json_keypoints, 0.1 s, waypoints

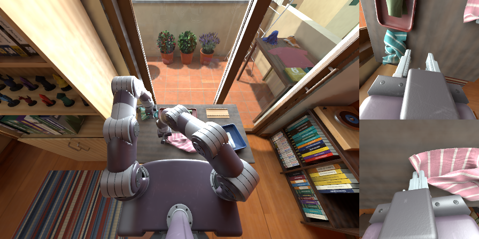R 393 108 34, -1 0 -100, 17 -98 0, 3. L 542 211 134, 10 1 -100, -100 0 -10, 39. Base. Head 0 57. Camera 13 2 899, 54 0 -84, 0 -100 0
{"right": {"points": [393.5, 108.4, 154.2, 390.9, 119.2, 34.2, 394.8, 96.9, 34.2]}, "left": {"points": [531.0, 210.3, 253.8, 513.0, 210.9, 131.5, 572.0, 211.0, 137.2]}, "base": [0.0, 0.0, 0.000], "head": [0.000, 1.001]}

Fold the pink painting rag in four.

{"right": {"points": [394.1, 113.7, 148.3, 390.7, 125.7, 28.3, 394.9, 102.2, 28.2]}, "left": {"points": [532.1, 210.0, 253.8, 513.3, 209.9, 131.6, 572.3, 210.2, 136.9]}, "base": [0.1, -0.6, 0.000], "head": [-0.002, 1.001]}
